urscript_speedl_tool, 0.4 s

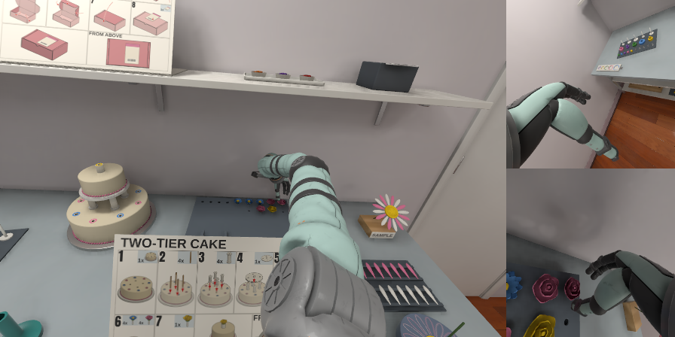R 168 532 746, 17 98 -13, 60 0 80, 47, tips 12 9 104, 20 69 105, 6 69 105. L -487 110 -273, 0 100 0, 91 0 -41, 81, tips 13 10 103, 18 -89 104, 3 -90 105. Base. Head -66 27. Camera 616, 4 48 88, 100 -8 0

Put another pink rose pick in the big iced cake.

speedl(in_tool([0.013, 0.000, 0.064, 0.01, 0.01, 0.00]), a=5) # right
rq_move(105) # right
set_thumb([0.000, 0.000, 0.000]) # right
set_index([0.000, 0.000, 0.000]) # right
set_middle([0.000, 0.000, 0.000]) # right
speedl(in_tool([0.000, 0.000, 0.000, 0.00, 0.00, 0.00]), a=5) # left
rq_move(0) # left
set_thumb([0.000, 0.000, 0.000]) # left
set_index([0.000, 0.000, 0.000]) # left
set_middle([0.000, 0.000, 0.000]) # left
set_base([0.000, 0.000, 0.000])
set_head([0.00, 0.00])
